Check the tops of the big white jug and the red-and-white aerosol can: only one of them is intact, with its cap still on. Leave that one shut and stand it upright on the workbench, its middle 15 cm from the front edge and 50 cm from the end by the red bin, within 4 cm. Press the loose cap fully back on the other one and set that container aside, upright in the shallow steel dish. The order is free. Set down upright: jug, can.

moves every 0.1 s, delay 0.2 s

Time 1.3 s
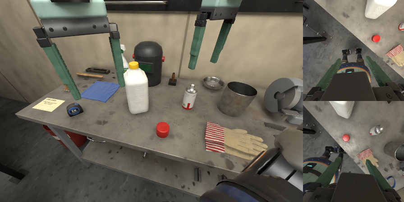C540 R537533330500600499587500550080e591499292 L471535301501600500587499549080e425508259

hold
R498506500501501500500
R494515501502502501500
R490526502503503501500
R486537503504505502500
R484545504505506502500
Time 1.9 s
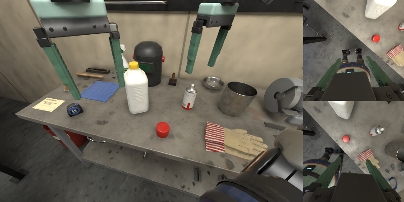C540 R535537330499600501588500548080e592500292 L471535301501600500587499549080e425508259

R483548504505506502500
R482549504506507503500
R481549504507508503500
R481549504508508503500
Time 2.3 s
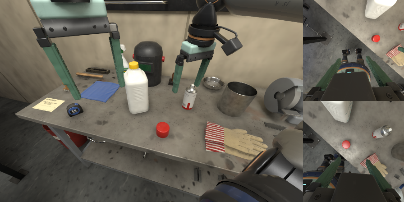C540 R528557332498600509592498540080e593504295 L471535301501600500587499549080e425508259

R482549504507508503500
R482549504507507503500
R482549505507507503500
R483547504506507503500e476504524
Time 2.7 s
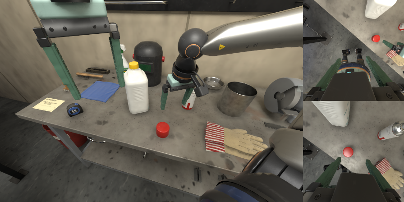C540 R520579334496598520596498528080e590504300 L471535301501600500587499549080e425508259

R485544503505506503500e479515529
R490536502504504502500e484517525
R495527501503502501500e490515518
R497515500e497511511
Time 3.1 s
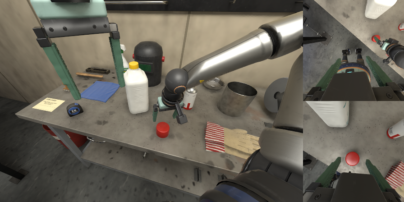C540 R514599335495596528598499518080e579505310 L471535301500600500587499549080e425508258

R499506500e501506505
R500501501500500501500e502501500
Re501500499
hold
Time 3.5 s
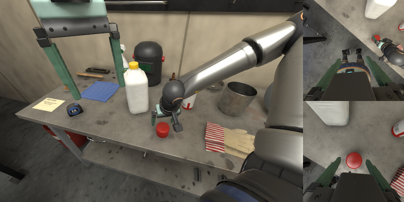C540 R513604335495595530599500517080e576510315 L471535301501600500587499549080e425508259

hold
R500501500
R501508500
R501517500
R501524500
R501527500
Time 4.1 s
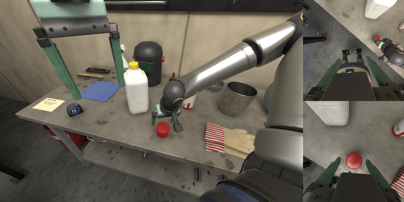C540 R513607335494595530599500517080e575511316 L471535301501600500587499549080e425508259

R501524500
R501518499
R501510500
hold
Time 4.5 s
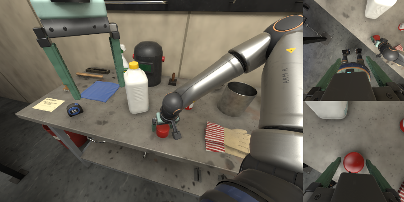C540 R513616335495595530599500517080e572514320 L471535301501600500587499549080e425508259

R500500500
R500500499500500500460
R500500500500500500460
R500500500500500500460
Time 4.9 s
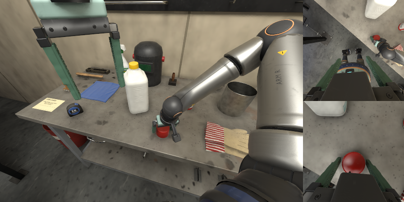C540 R513619335494595531599500517080e571516321 L471535301501600500587499549080e425508259

R500500500500500500460
R500500500500500500490
R500500500500500500490
R500498500500500500490
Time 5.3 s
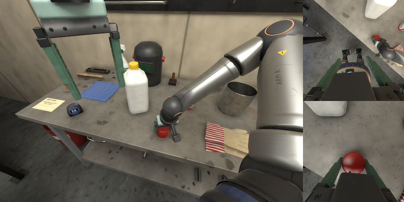C540 R513619335495595531599500517065e571516321 L471535301501600500587499549080e425508259

R500492500
R500485500
R500478500
R500473500
R500476500
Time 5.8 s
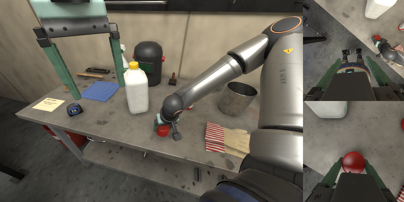C540 R513616335494595531599500517065e572514319 L471535301501600500587499549080e425508259

R500483500
R500491501
hold
hold
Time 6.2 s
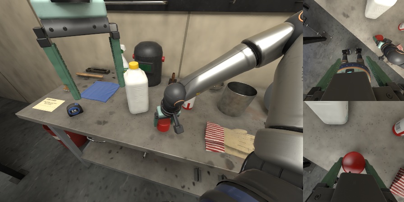C540 R513606335494595530599500517065e576510315 L471535301501600500587499549080e425508259

hold
R501491502
R505481506
R515476516e526505487
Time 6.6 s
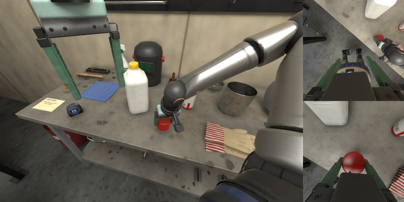C540 R513605335495595530599500517065e577510314 L471535301501600500587499549080e425508259

R524475527e534512486
R530476534e533516486
R532476536501501499500e528516487
R533475537e523516489
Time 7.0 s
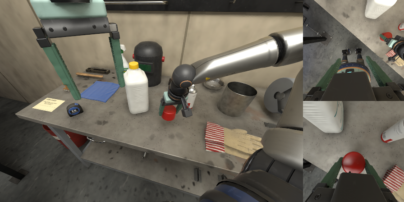C540 R521594344494595530598501517065e587512309 L471535301501600500587499549080e425508259

R532475536
R532476536
R533476537
R533476537
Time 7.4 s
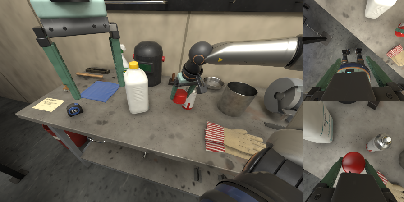C540 R535583359494595530599501517065e598519304 L471535301501600500587499549080e425508259

R532476536
R531480535
R528487531
R518501520
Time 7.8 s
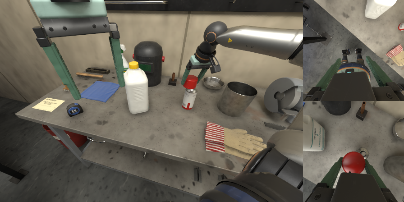C540 R549573375494595530599501517065e600520303 L471535301501600500587499549080e425508259

R508512509501500499500
R502511503
hold
hold
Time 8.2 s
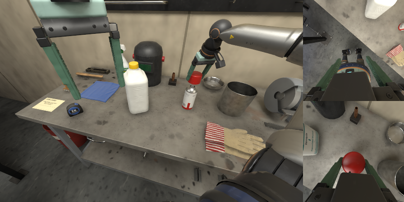C540 R555574382495595531599500517065e598521305 L471535301501600500587499549080e425508258

hold
R500508500
R500516499
R500520499
R500520499
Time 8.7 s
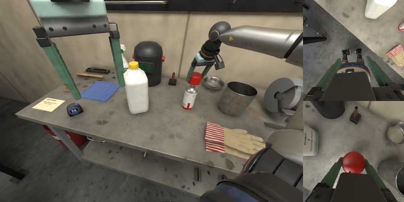C540 R555576382495595531599500517065e599521305 L471535301501600500587499549080e425508259

R500518499
R500515500
R500513501
R500512501
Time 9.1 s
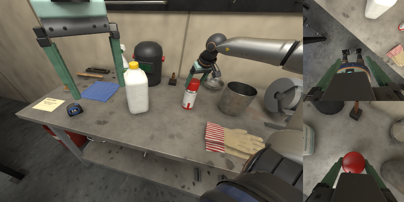C540 R555584382495595531599500517065e600524306 L471535301501600500587499549080e425508259

R500511501
hold
R501506501
R501502500
